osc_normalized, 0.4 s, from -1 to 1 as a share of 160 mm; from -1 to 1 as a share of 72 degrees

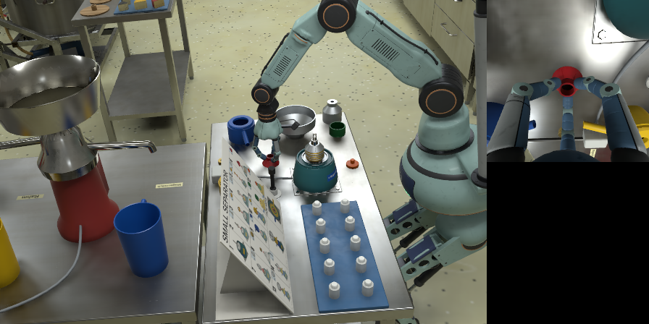R 452 -147 30, 0 0 -100, 55 84 0, 24, tips 0 -21 146, 17 10 146, -17 10 146. Base. Camera 488 1333 1063, 3 -82 -58, -100 2 -9

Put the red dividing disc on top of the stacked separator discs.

[0.000, 0.000, 0.075, 0.000, 0.000, 0.000, 0.91, 0.000, 0.044, -0.019, -0.058, -0.028, -0.033, 0.058, -0.029, -0.032, 0.000, 0.000, 0.000]
